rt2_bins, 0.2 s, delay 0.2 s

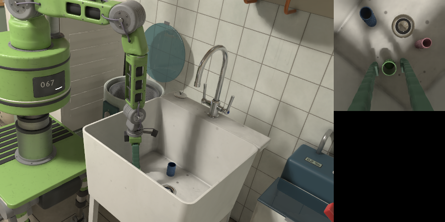R 532 214 102, 7 8 -99, 75 -67 0, 76. Camera 1310 -669 1103, -52 70 -49, 75 65 13

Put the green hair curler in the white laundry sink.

0 130 128 160 135 124 126 116
